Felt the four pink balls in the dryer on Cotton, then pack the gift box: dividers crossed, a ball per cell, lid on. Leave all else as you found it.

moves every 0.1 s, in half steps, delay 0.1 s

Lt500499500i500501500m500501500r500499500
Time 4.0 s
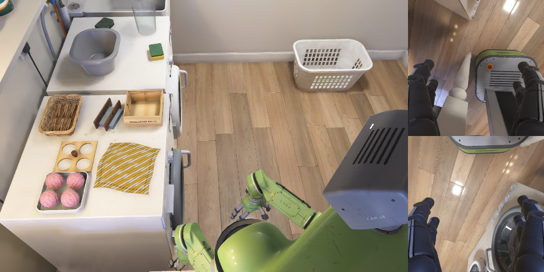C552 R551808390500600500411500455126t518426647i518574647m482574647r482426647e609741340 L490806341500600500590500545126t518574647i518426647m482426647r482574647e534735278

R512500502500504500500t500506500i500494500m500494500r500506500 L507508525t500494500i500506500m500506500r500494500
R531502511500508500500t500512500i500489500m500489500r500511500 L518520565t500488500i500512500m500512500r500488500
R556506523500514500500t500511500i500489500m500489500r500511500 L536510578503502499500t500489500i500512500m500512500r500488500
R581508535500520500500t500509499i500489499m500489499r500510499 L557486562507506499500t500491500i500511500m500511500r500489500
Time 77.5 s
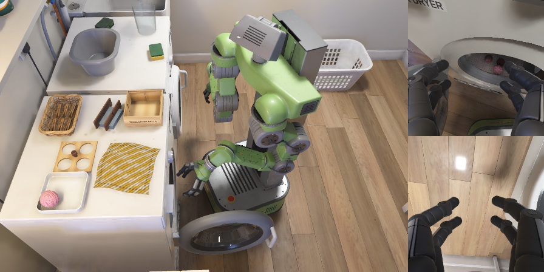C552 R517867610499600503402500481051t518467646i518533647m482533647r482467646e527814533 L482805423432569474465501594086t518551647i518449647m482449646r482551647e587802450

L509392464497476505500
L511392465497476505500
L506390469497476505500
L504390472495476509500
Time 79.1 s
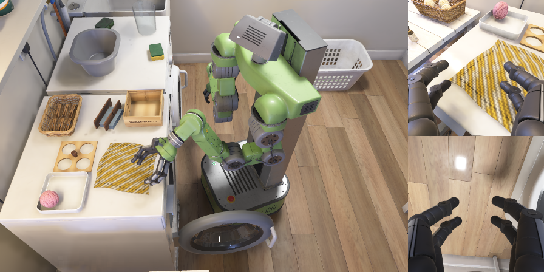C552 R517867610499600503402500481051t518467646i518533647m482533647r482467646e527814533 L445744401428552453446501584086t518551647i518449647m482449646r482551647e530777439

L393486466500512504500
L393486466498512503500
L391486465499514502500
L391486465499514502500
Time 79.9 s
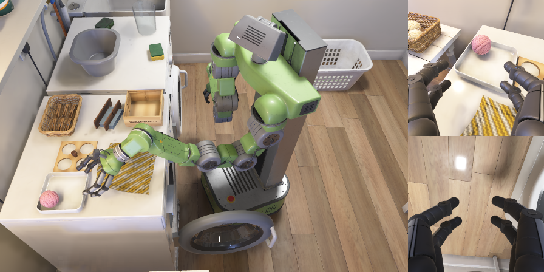C552 R517867610499600503402500481051t518467646i518533647m482533647r482467646e527814533 L399738387421551466460500592086t518551647i518449647m482449646r482551647e503756426

Re500498500 L391488465501512503500e421458462
L397488467501512503500
L417490471498510503500
L445492480498508503500
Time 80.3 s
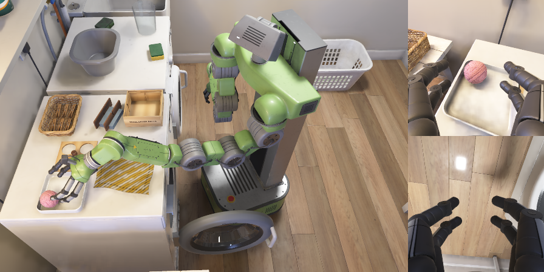C552 R517867610499600503402500481051t518467646i518533647m482533647r482467646e527814533 L374734380418551473469500595086t518551647i518449647m482449646r482551647e487739419

L474498490
hold
hold
hold
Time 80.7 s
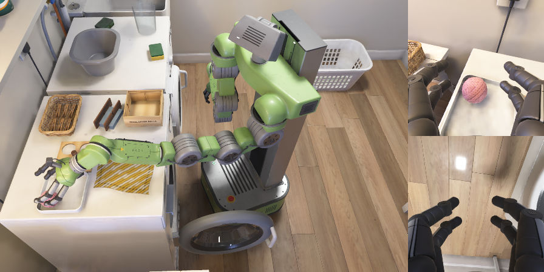C552 R517867610499600503402500481051t518467646i518533647m482533647r482467646e527814533 L369733378417550475471500596086t518551647i518449647m482449646r482551647e486735418

hold
hold
hold
L504500500
hold
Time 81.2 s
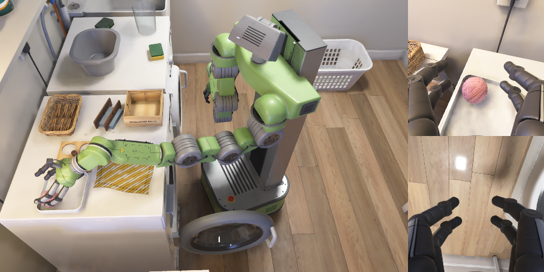C552 R517867610499600503402500481051t518467646i518533647m482533647r482467646e527814533 L369734378417550475471500596086t518551647i518449647m482449646r482551647e486736418

hold
hold
L498510499t500492500i500506500m500506500r500495500
L494524494t500486500i500511500m500511500r500489500
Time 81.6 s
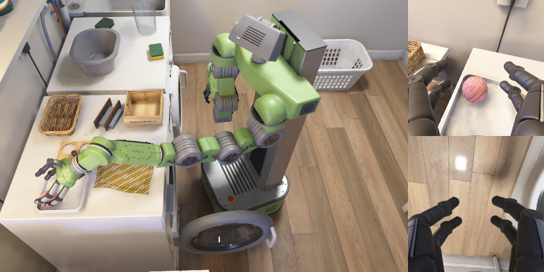C552 R517867610499600503402500481051t518467646i518533647m482533647r482467646e527814533 L369734378417550475471500596084t518550647i518450647m482450646r482550647e486736418

L491538492i500512500m500512500r500488500
L490542490i500512500m500512500r500488500
L491538492t500496500i500512500m500512500r500488500
L492530493t500492500i500511500m500511500r500489500
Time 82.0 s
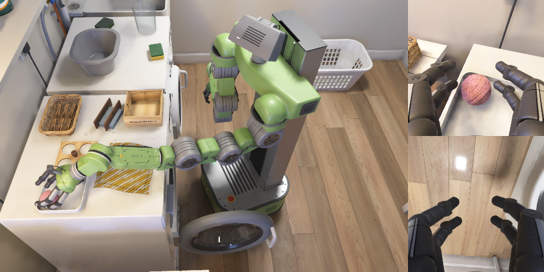C552 R517867610499600503402500481051t518467646i518533647m482533647r482467646e527814533 L366742377417550475471500596059t518538647i518462647m482463647r482537647e486739417

L498516496t500495500i500505500m500505500r500499500
Lt500495500i500504500m500499500r500501500
Lt500498499i500503499m500504499r500495499
Lt500491498i500513497m500515497r500484497
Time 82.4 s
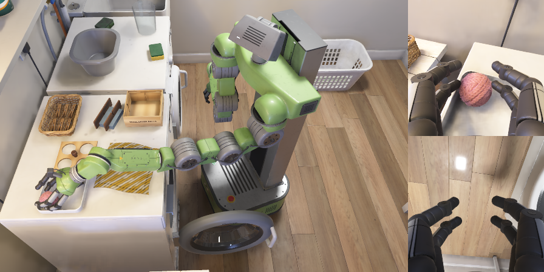C552 R517867610499600503402500481051t518467646i518533647m482533647r482467646e527814533 L366744376417550475471500596044t518531647i518471647m482466647r482535647e485740417

L502504501t500484496i500523493m500527493r500473493
Lt500482494i500526490m500532490r500468490
Lt500491497i500514495m500527492r500473492
Lt500511504i500482506m500504500r500495500
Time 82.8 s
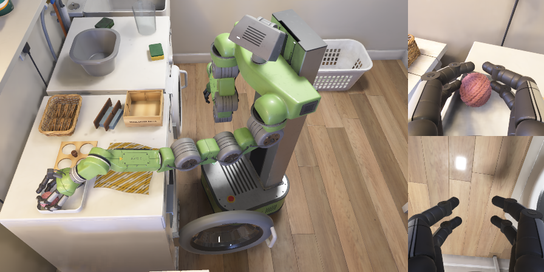C552 R517867610499600503402500481051t518467646i518533647m482533647r482467646e527814533 L366745376417550475471500596002t518513641i518495638m482470646r482531646e485740417

Lm500504500
Lr500495500
Lm500505500r500494500
Lm500506500
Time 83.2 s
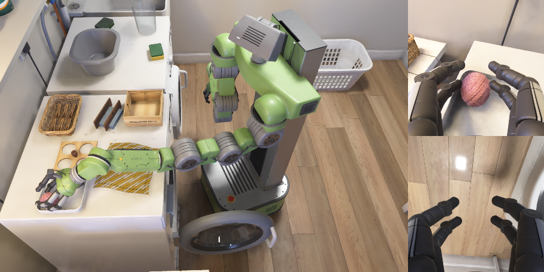C552 R517867610499600503402500481051t518467646i518533647m482533647r482467646e527814533 L366745376417550475471500596038t518527647i518473647m482469647r482531647e485741417

L503496499r500493499
Lm500507499
Lm500507499r500492499
Lm500508499
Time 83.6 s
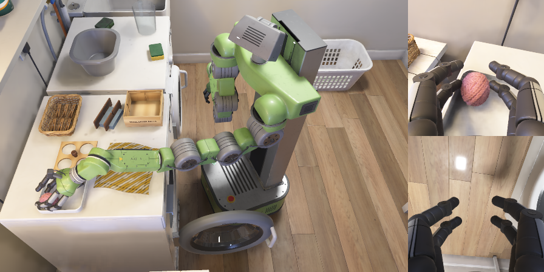C552 R517867610499600503402500481051t518467646i518533647m482533647r482467646e527814533 L366745376417550475471500596039t518527647i518473647m482469647r482530647e485740417

Lm500508498r500492498
Lm500509498r500491498
L506488501m500509498
L511468504m500509498r500491498
L529450510m500510498
L556440518500498500500r500490498
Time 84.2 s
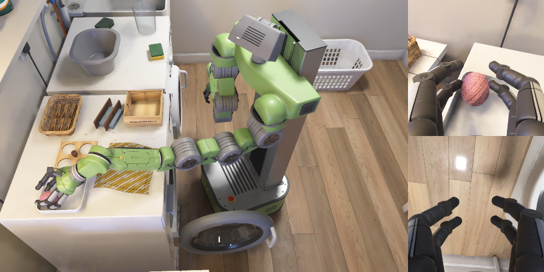C552 R517867610499600503402500481051t518467646i518533647m482533647r482467646e527814533 L367741377417550475471500596039t518527647i518473647m482470647r482530647e486740417

L582454526500494500500
L600478534500492500500m500510497r500490497
L610500537500492500500m500511497
L614506538500492500500r500490497
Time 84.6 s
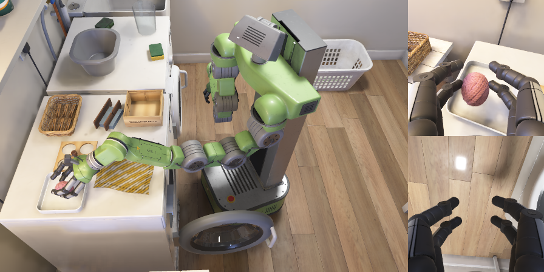C552 R517867610499600503402500481051t518467646i518533647m482533647r482467646e527814533 L384734382418549471467500595039t518527647i518472647m482471647r482529647e492748420

L613506539500492500500
L612506538501492498500
L612506538501492498500r500490498
L613506539501492498500
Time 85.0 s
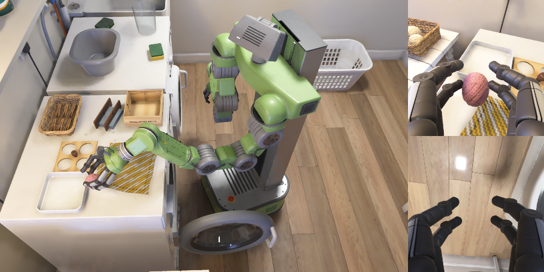C552 R517867610499600503402500481051t518467646i518533647m482533647r482467646e527814533 L407735390419548467462500593039t518527647i518472647m482471647r482529646e503762426

L613506539501492498500m500511498r500490498
L613504539501492498500
L612504538501492498500
L612506538501492498500r500489498
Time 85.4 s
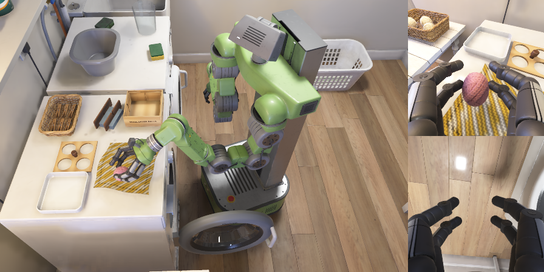C552 R517867610499600503402500481051t518467646i518533647m482533647r482467646e527814533 L431736398421548462457500590039t518527647i518472647m482472647r482529646e516771432

L612506538501492498500
L614506538501492498500m500510497
L613508539501492498500
L612510538501492498500
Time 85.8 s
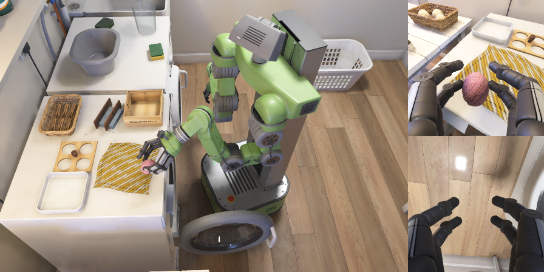C552 R517867610499600503402500481051t518467646i518533647m482533647r482467646e527814533 L454737406423548458452500588039t518527647i518472647m482472646r482528647e530777438

L607522538503492495500
L601542537507492492500m500510498
L584566534511490485500
L563586531514490480500
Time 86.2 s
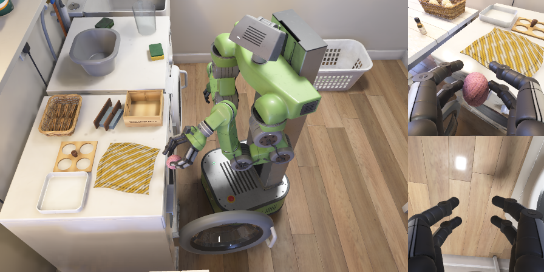C552 R517867610499600503402500481051t518467646i518533647m482533647r482467646e527814533 L477745415428552455447499585039t518527647i518472647m482472646r482528647e546786444

L542600527513492477500
L528610523514494476500
L518616522515498478500
L511616520512502484500m500509498
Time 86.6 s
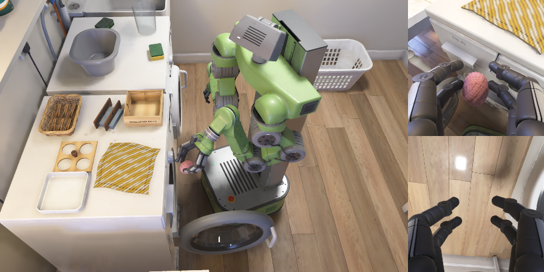C552 R517867610499600503402500481051t518467646i518533647m482533647r482467646e527814533 L484765420437565457443500582039t518527647i518472647m482472646r482528647e558791446

L509616521508506491500
L505616524504510493500
L502614524502514497500
L500614525500516500500
